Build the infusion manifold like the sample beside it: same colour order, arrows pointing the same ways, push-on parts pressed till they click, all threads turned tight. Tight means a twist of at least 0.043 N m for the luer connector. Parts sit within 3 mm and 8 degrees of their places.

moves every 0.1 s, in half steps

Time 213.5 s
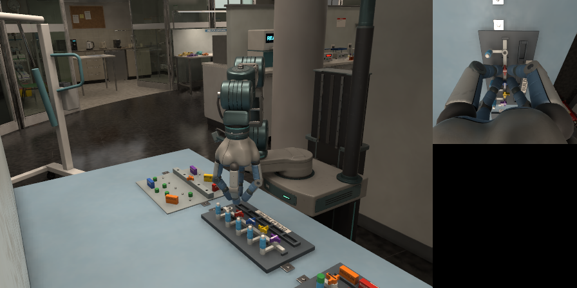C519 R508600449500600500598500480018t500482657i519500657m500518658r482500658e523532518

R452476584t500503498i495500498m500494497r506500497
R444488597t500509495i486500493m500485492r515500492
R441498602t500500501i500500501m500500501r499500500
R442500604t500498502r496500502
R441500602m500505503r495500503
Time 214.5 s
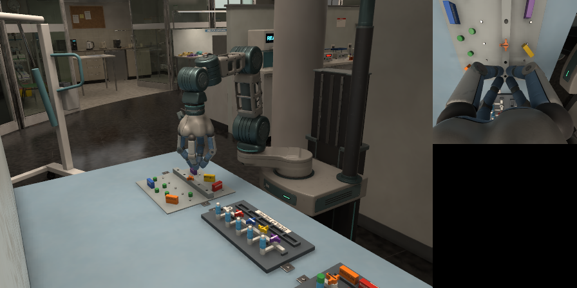C519 R479599499500600499598500480013t500484657i516500658m500516658r483500658e522526556

R468512554
R481516533
R491514513
R497510505
R500506500
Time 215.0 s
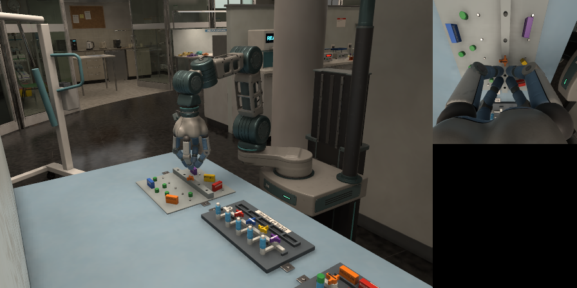C519 R475602506500600500598500480014t500484657i516500658m500516658r483500658e523526559

hold
hold
hold
R495524510
R491546519
R493552517
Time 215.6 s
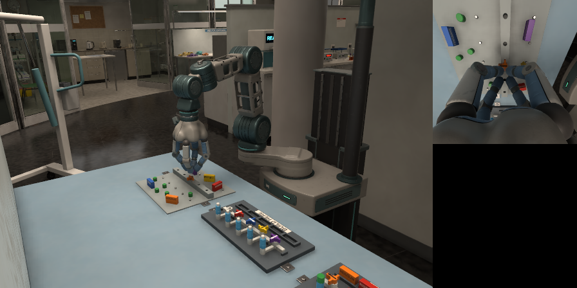C519 R475605507500600500598500480014t500484657i516500658m500516658r483500658e522526559

R496542507500502500500
R498530501
R500518500t500504500i495500500m500495500r505500500
Rt500500501
Rt500499500i495500500m500497500r500500499
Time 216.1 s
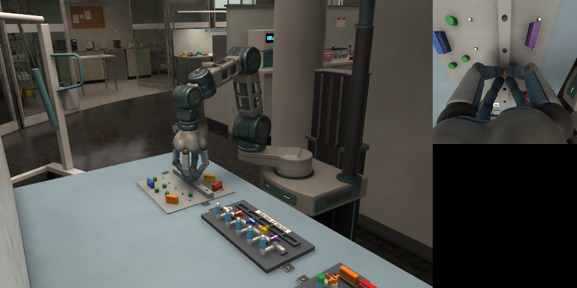C519 R474613508500600500598500479011t500484658i515500658m500515658r485500658e521526558

Rt500505497i494500496m500494496r507500496
Rt500510495i488500492m500488492r514500492
R500504500t500513493i483500489m500482489r520500489
Rt500512494m500483490
Rm500484491
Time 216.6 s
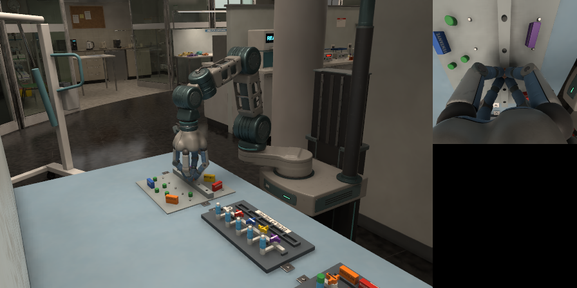C519 R474614508500600500598500479008t500486657i513500657m500513657r486500657e521526558

Rr518500490
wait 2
R500494500
R500484500
R500466500500502500500
R503452497500508500500
R511438480500524500500
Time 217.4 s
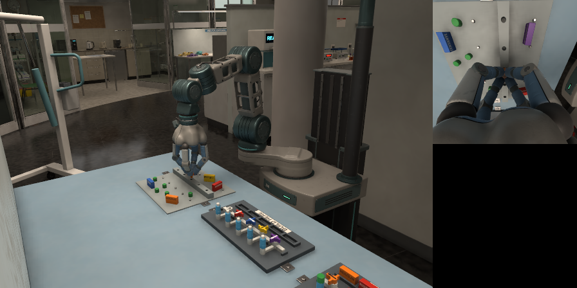C519 R474607508500600500597500477008t500486657i513500657m500513657r486500657e522526560

R521430458500542500500
R536446433500560500500e496502474
R549468414500572500500
R554486408501578498500
R551496407499580498500
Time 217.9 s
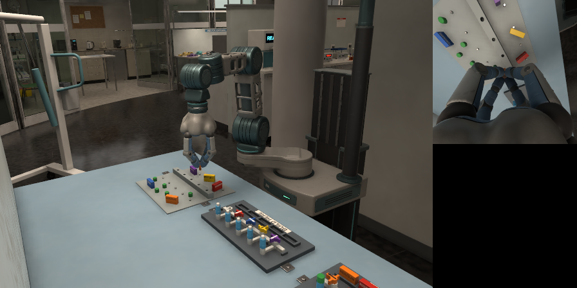C519 R484596491500600500571500430008t500486657i513500657m500513657r486500657e522526552

R548502410500582500500
R548500412500582500500
R553502406500580500500
R554504404498578501500
R550512410498568501500
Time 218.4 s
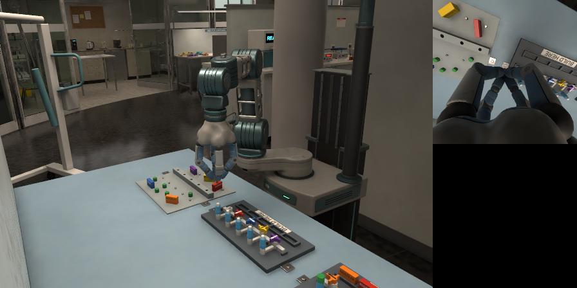C519 R496596469500600501514501401008t500486657i513500657m500513657r486500657e522527534

R543520422499552498500i484499491m499484491r518499490
R530526447499532498500
R516528470498516501500
R505522490498506501500i484499491m499484491r518499490
R501514498i484499491m499484491r518499490
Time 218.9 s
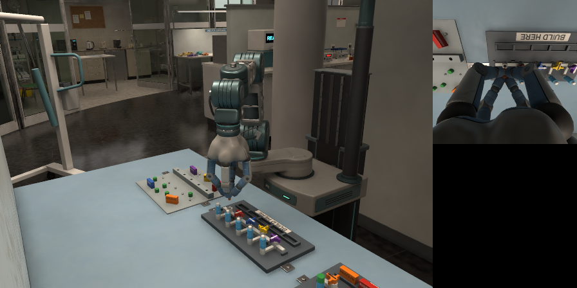C519 R504602454500600500480500402008t500486657i513500657m500513657r486500657e522529523

R500508500i484499491m499484491r518499490
Ri484499491m499484491r518499490
Ri484499491m499484491r518499490
Ri484498491m499484491r518498490
Ri484498491m498484491r518498490
Ri484498491m498484491r518498490
Ri484498491m498484491r518498490
R501508502i484498491m498484491r518498490
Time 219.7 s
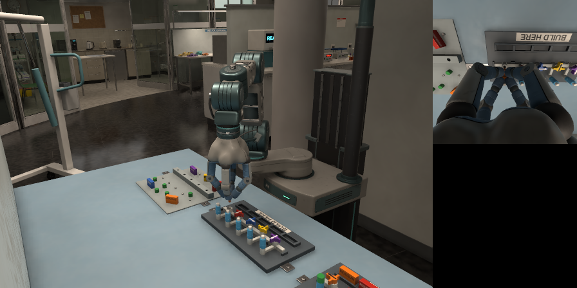C519 R504603454500600500480500402008t500486657i513500657m500513657r486500657e522529523

R501524502i484498491m498484491r518498489
R500530500i484498491m498484491r518498489
R500524500i484498491m498484491r518498490
R500514500i484498491m498484491r518498490
Ri484498491m498484491r518498490
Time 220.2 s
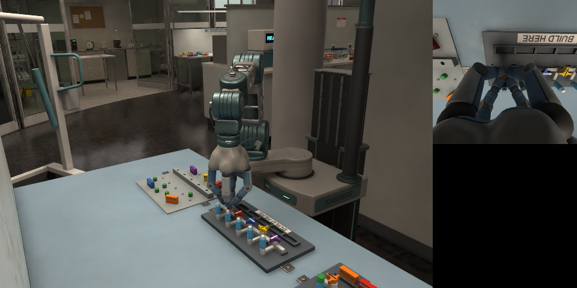C519 R504609454500600500480500402008t500486657i513500657m500513657r486500657e522530523

Ri484498491m498484491r518498490
Ri484498491m498484491r518498490
Ri484498491m498484491r518498490
Rt500514492i479498487m498479487r523498486
R500502500t499524485i466498475m498466475r536498473
R500504500t499530477i457498462m499457462r544499460
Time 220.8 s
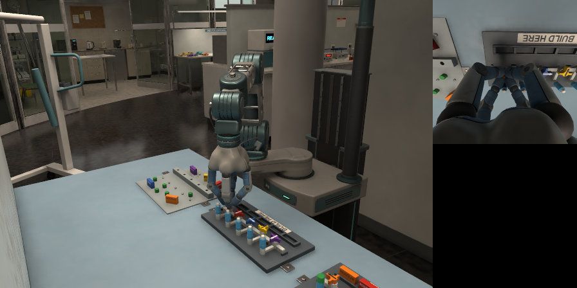C519 R504609454500600500480500402007t500487656i512500656m500512656r487500657e522530523

R500508500t499530478i458498462m499458462r544498460
R501512502i458498463m498459463r544498460
R500520500i461500464m500461464r540500463
R500528500
R500534500
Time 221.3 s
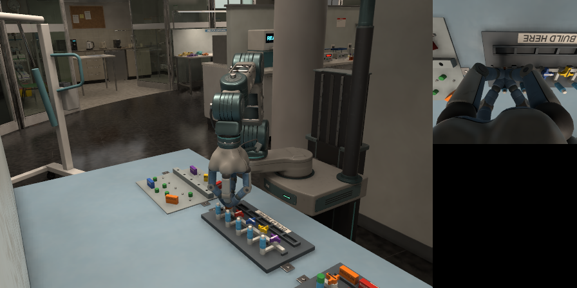C519 R504610454499600499480499402000t500490654i508500655m500508655r490500655e522530523

R500540500
R500542500
hold
R500532500
R500522500
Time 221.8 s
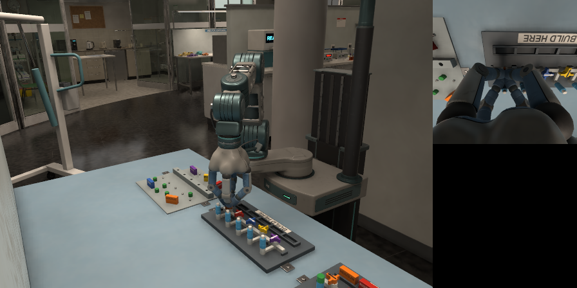C519 R504610454499600499480499402000t500490654i508500655m500508655r490500655e522530523

R500512500
R500504500
R500502500
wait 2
R500500500
R500498500
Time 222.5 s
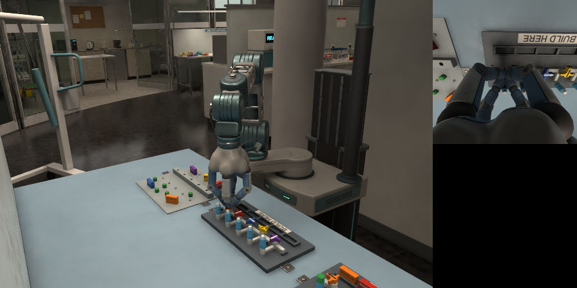C519 R504610454500600500480500402000t500490654i508500655m500508655r490500655e522530523

R500496500t500525482i463500467m500463467r538500466
Rt500520487i469500475m500469475r533500475
Rt500521486i468500474m500468474r534500473
Rt500524483i464500469m500464469r537500468
Rt500527481i461500464m500461464r541500463
Rt500524483i465500469m500464469r537500468
Rt500510493i481500486m500481486r520500485
Rt500494501i505500500m500505500r497500499
Rt500488503i514500503m500514503r488500502
hold
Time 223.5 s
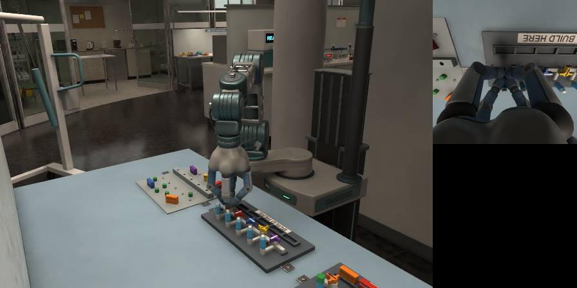C519 R504609454500600500480500402011t500484655i514500655m500514655r486500655e522529523

hold
Rr496500501
hold
R500498500
R500490500
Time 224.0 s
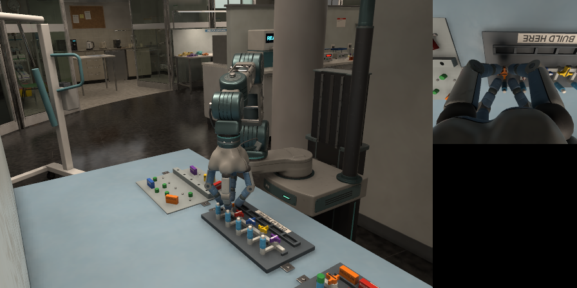C519 R504609454500600500480500402026t500478657i522500658m500522658r478500657e522530523

R501476502
R499462502
R491456517500502500500t500497500i503500500m500503500r497500500
R481460546
R466470575500502500500
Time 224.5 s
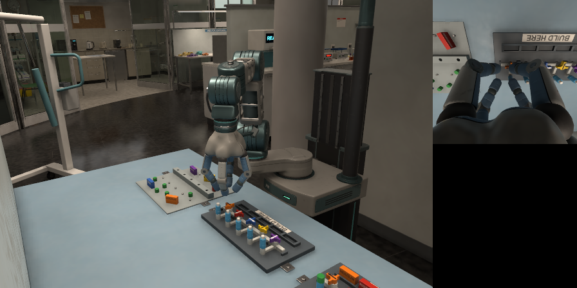C519 R502600461500600500479500402031t500475657i525500658m500525658r475500657e523528528

R456484597500504500500t500499500
R452494604
R454498608502504499500
R454500608502504499500e504498580
R452500609502504499500
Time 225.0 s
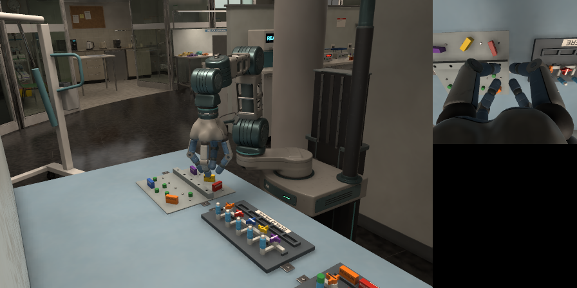C519 R489598488500600500476500403032t500475657i525500658m500525658r475500657e524526549

R452500609500504500500
R453500606500504500500
R453500606502504499500
R451500607502506499500
R455502599
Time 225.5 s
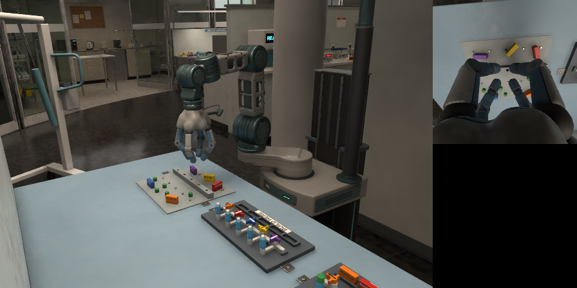C519 R478598513501600500473500404032t500475657i525500658m500525658r475500657e528526565

R460506588
R469510568501502502500
R480514544
R489514524
R495512510
